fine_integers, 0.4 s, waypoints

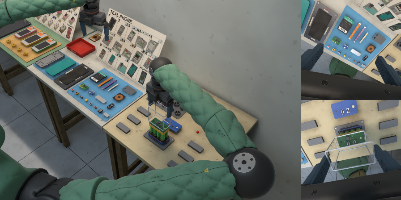R 596 -365 998, -1 0 -100, -36 -93 0, 89. L 846 57 1096, 0 0 -100, 0 -100 0, 110. Camera -188 -636 1882, 65 26 -71, 37 -93 0
59630,-36533,99796,30891,-5689,-84,8897,84587,5676,109609,-31393,-6,26,11000

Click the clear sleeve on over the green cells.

59653,-36588,97169,30892,-5681,-76,8291,84587,5668,109601,-31392,-6,45,11000
